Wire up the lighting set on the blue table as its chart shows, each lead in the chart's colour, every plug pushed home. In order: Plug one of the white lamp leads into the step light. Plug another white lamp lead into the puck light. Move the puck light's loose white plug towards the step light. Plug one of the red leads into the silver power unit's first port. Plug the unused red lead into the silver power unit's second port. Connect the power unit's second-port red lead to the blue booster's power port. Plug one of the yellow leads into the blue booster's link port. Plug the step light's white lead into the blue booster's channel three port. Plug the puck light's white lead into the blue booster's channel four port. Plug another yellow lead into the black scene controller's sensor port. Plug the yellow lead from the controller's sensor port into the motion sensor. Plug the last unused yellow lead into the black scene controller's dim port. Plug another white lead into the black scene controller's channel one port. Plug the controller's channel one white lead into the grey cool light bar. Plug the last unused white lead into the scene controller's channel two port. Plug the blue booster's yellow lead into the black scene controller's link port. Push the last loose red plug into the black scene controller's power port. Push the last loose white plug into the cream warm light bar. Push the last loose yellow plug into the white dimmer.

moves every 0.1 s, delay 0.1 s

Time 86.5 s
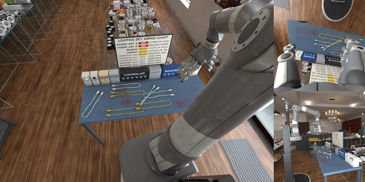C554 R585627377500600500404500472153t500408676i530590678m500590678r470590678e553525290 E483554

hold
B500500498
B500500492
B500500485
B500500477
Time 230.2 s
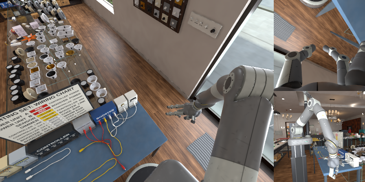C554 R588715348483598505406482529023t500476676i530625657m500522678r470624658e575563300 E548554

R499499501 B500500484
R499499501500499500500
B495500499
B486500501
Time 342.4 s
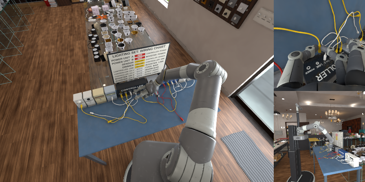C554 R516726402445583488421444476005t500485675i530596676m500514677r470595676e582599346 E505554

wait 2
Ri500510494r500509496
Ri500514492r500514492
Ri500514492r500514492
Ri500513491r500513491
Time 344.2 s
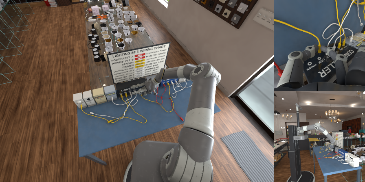C554 R513729412443582492420443483005t500485675i530627655m500514677r470626656e578606349 E505554

R497500507
R498500506
R499500506501500500500
R499500505
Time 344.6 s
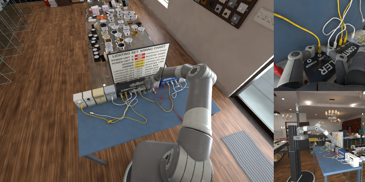C554 R512729415443582492420443483005t500485675i530627655m500514677r470626656e576608350 E505554

R499500503
R499500502
hold
hold
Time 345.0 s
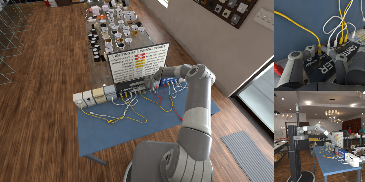C554 R512729416443582492420443482005t500485675i530627655m500514677r470626656e576608350 E505554

R498499505501501500500
R496499509
R496500509502500500500
R497500509
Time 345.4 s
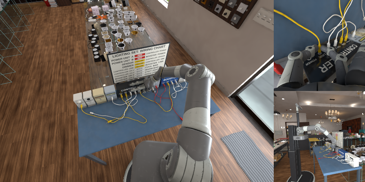C554 R511729417443582493420443482005t500485675i530627655m500514677r470626656e575609351 E505554

R496500509
R496500508
hold
hold
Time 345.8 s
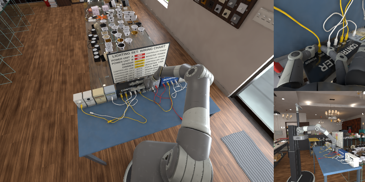C554 R511729419443582494420443482005t500485675i530627655m500514677r470626656e575609351 E505554

R498500503
R499501501499500500500
hold
hold
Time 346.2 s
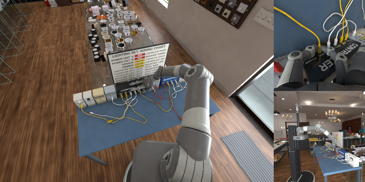C554 R511729418443582493420443482005t500485675i530627655m500514677r470626656e574609351 E505554

R499500500t500516493m500475488
R499501499t500506498m500491497
R499501499t500499500m500501500
Rt500498500m500502500
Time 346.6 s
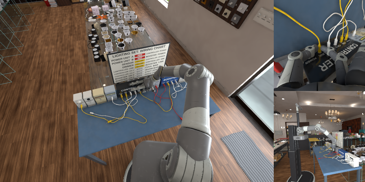C554 R511729418443582493420443482007t500484676i530627655m500515678r470626656e575609351 E505554

Rt500497500m500503500
R500500499t500496500m500504500
R503496496t500493500i500499501m500506500
R508492492500501500500m500504500r500499501
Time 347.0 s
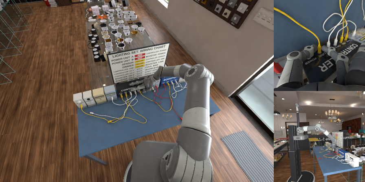C554 R512728417443582493420443482016t500480676i530626655m500519677r470626656e576608350 E505554

R517488483500503500500
R524485474500506499500i500499501
R529487469500514497500
R531490467500522495500
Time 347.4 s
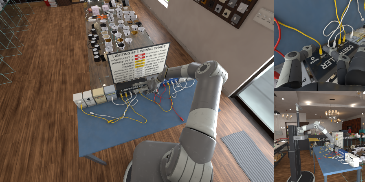C554 R521723407445583500417445492022t500476676i530625656m500521677r470625657e586595343 E505554

R533494469499528493500
R533497472498533492500
R532499474497535492500
R533499474496535492500
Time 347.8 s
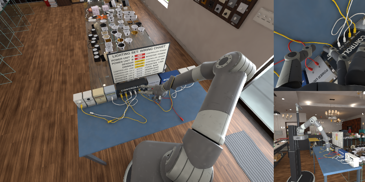C554 R536721395460589522418455536022t500476676i530625657m500521677r470625657e590576334 E505554

R533499475495535492500
R533499476494536492500
R532499476493536493500
R532499477493535494500
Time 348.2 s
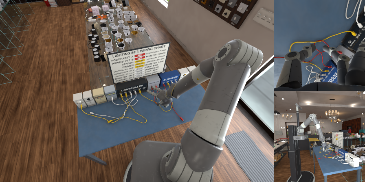C554 R552721383485594529447467579022t500476676i530625657m500521677r470625657e579563331 E505554

R532499477492535496500
R532499477491535497500
R532499478490535498500
R533499479490536499500
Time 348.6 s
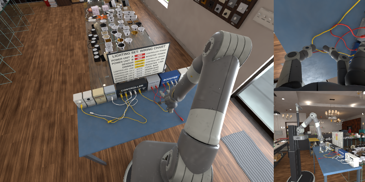C554 R567720372503598520497480598022t500476676i530625657m500521677r470625657e564557333 E505554

R533499479491536500500e447502512
R533499479491535502500
R533500480492535503500
R533501481492534503500
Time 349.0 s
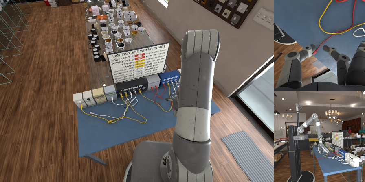C554 R583720362506600504551494586022t500476676i530625657m500521677r470625657e548560337 E505554

R529505483494528504500
R522508486496522504500
R515509490497514502500
R507508496498507501500
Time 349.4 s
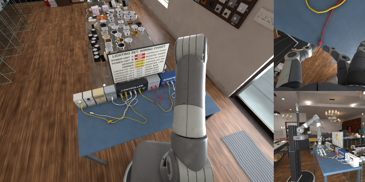C554 R593723355500600496578503563022t500476676i530625657m500521677r470625657e548567342 E505554

R502505499
R500502500
hold
hold
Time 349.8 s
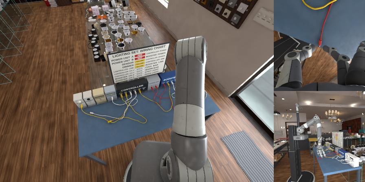C554 R593724355500600495579503561022t500476676i530625657m500521677r470625657e549568343 E505554

R500506501500502500500
R500513502500504500500
R501515502500504500500
R500515502500504500500
